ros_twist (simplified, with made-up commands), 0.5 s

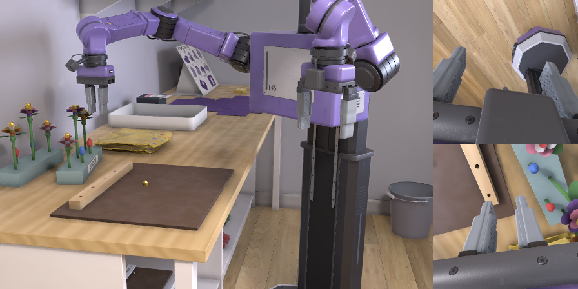R 584 -299 200, 0 -1 -100, 52 -85 0, 26. L 456 402 254, 0 0 -100, 0 -100 0, 94. Base. Camera 1256 1040 484, -62 -75 -26, -77 64 0

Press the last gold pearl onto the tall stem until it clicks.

right_twist: {linear: {x: -0.044, y: 0.159, z: -0.142}, angular: {x: 0.00, y: 0.00, z: 0.00}}
right_gripper: {position: 0.026}
left_twist: {linear: {x: 0.000, y: 0.000, z: 0.000}, angular: {x: 0.00, y: 0.00, z: 0.00}}
left_gripper: {position: 0.094}
cmd_vel: {linear: {x: 0.000, y: 0.000}, angular: {z: 0.000}}
